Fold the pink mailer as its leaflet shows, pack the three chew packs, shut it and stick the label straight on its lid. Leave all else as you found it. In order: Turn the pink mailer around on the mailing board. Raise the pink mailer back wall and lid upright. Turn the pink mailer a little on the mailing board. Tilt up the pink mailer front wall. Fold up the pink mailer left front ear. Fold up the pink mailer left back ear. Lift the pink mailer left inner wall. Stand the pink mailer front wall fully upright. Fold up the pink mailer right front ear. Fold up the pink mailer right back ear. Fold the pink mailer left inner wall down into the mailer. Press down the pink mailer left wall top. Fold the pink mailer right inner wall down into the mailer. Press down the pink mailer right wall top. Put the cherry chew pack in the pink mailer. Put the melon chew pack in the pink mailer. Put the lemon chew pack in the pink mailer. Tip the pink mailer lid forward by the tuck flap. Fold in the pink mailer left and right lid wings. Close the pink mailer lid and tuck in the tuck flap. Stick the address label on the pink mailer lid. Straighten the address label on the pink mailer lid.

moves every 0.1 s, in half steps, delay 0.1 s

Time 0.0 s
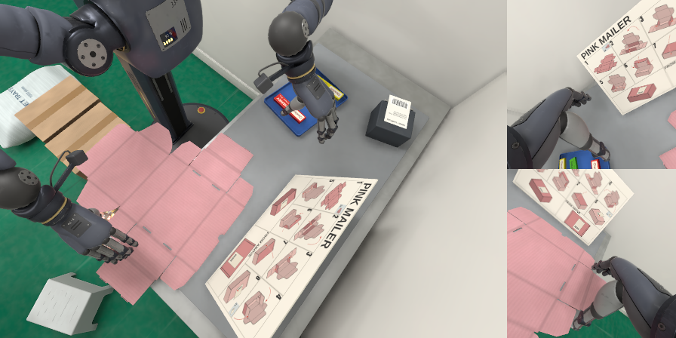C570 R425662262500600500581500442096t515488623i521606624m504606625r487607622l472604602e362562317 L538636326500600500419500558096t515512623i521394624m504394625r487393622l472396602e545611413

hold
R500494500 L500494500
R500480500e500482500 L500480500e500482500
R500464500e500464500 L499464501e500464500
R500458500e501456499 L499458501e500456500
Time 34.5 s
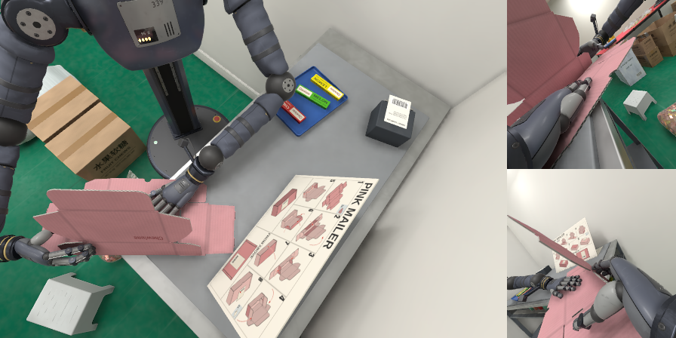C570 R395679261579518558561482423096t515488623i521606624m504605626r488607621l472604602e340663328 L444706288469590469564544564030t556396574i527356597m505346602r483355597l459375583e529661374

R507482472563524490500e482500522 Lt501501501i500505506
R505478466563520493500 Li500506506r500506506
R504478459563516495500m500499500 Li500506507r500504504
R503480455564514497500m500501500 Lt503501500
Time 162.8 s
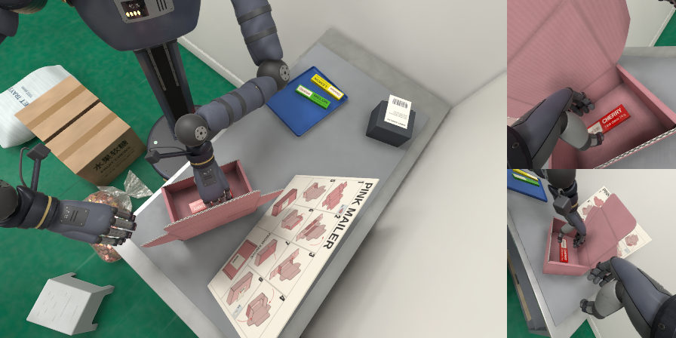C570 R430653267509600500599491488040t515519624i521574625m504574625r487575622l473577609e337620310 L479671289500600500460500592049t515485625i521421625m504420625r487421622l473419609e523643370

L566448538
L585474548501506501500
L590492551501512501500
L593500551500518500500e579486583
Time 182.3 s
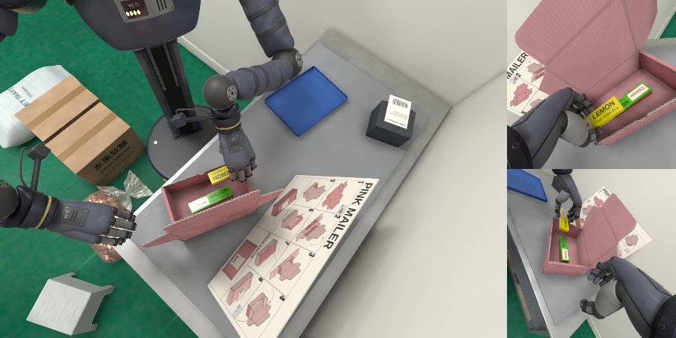C570 R430653267509600500599491488040t515519624i521574625m504574625r487575622l473577609e337620310 L490664301500600501460499592029t516474624i521430625m504430625r487432622l473432609e528648380

L435520427e440494441
L450552443e452504470
L471574467
L489574488
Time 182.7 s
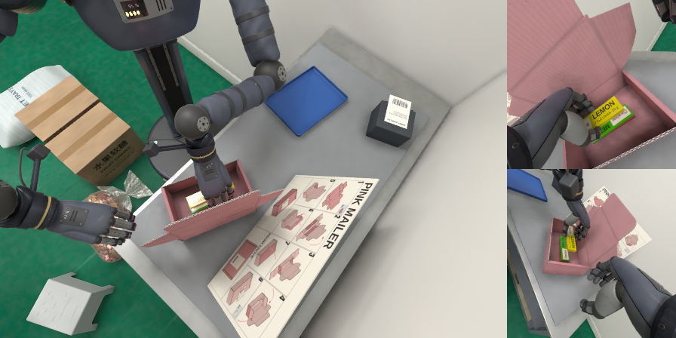C570 R430653267509600500599491488040t515519624i521574625m504574625r487575622l473577609e337620310 L479673288500600501460499592029t516474624i521430625m504430625r487432622l473432609e517648372

L500560500
L503538503t499489497i499507498m500503499r501502500
L501520501t499494499i500504500m500502500r500501500
Lt501500500i501500500m500499500r499500500
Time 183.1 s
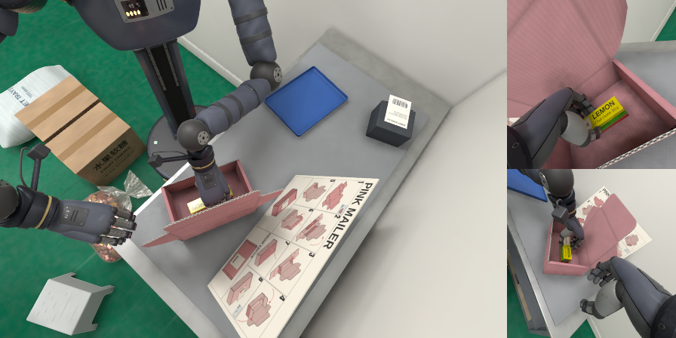C570 R430653267509600500599491488040t515519624i521574625m504574625r487575622l473577609e337620310 L479682288500600500460500592029t515474624i521430625m504430625r487431622l473432609e516651375

Lt500502500i500498500m500498500r500499500l500498500
Lt500503500i500497500m500497500r500497500l500497500
Lt500503500i500496500m500496500r500496500l500495500
Lt500507500i500494500m500494500r500491500l500489500
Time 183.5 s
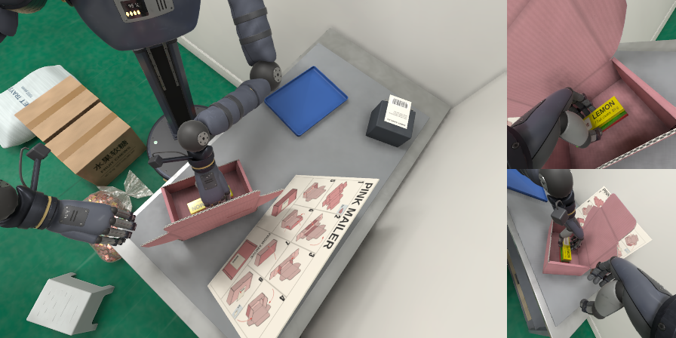C570 R430653267509600500599491488040t515519624i521574625m504574625r487575622l473577609e337620310 L479682288500600500460500592035t516477624i521427625m504427625r487429622l473429609e516651375

Li500496500
Lt500505500r501495499
hold
hold
hold
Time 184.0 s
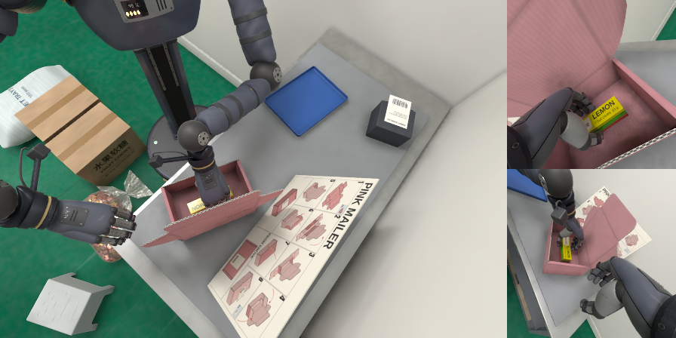C570 R430653267509600500599491488040t515519624i521574625m504574625r487575622l473577609e337620310 L479682288500600500460500592046t516483624i521423625m504422625r488421621l473420609e516651375

hold
R513466518499514496500t500502500i500499500r500497500l500497500 L500458503500504500500t499495500i500505500m500505500r500505500l499504500
R526430536496528490500t500507499i500496499m500498499 L500418506499512499500
R531412544497534487500t500502500i500499500m500499500 L502414509497532497500l500504500e538468485
R531414547498534489500t500506499i500497500m500498500e493476495 L508438515499552496500t500495500m501500500r500502500l500502500e555468502
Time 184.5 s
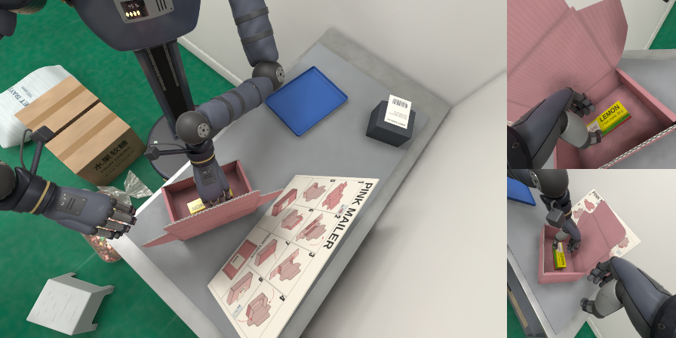C570 R434644272513599497596486476035t515523624i521572625m504574625r487572622l473575609e335618311 L478671289500600499467501594037t515479624i521427625m504427625r488426621l472423609e517649373

R534414545498532489500t500500501i499500500m500501500 L521460521499560496500t500501500m500499500e567472521
R536416540498532489500t500506499i500497499m500499500 L535478528499560496500t500501500m500501500
R543420537498534489500t500497500i500501500m500498500 L542492532499560496500
R553428530498534489500t500497500i500501500 L542496535498562494500m500501500
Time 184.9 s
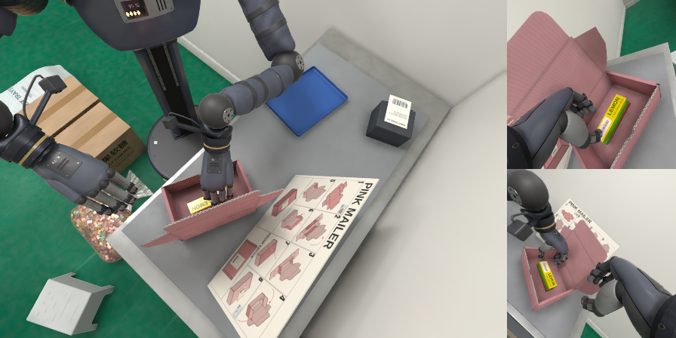C570 R442623281521597489584477451030t515526624i521570625m504572625r487572622l473574609e339614306 L485664294504600497515502599036t515479624i521428625m504427625r488427621l472425609e534642379

R572446511498534489500i500501501 L542498535498562494500
R586464491497534487500 L545500535499560496500
R593480479497534487500 L545502533499560496500
R595488475498532489500 L545504533499560496500
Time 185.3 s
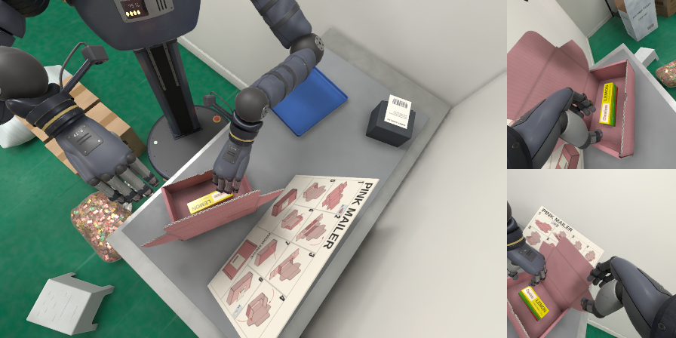C570 R460614281526595481567468433034t515522624i521571626m504571625r487572622l473574609e362618296 L494664302506600493557502582036t515479624i521428625m504428625r488427621l472425609e546636389

R594490473498532489500 L541512531499560496500
R592490474497534487500 L535526528499558496500
R594490473495534488500 L523554517500544497500
R589494474496532490500 L512582505500526497500
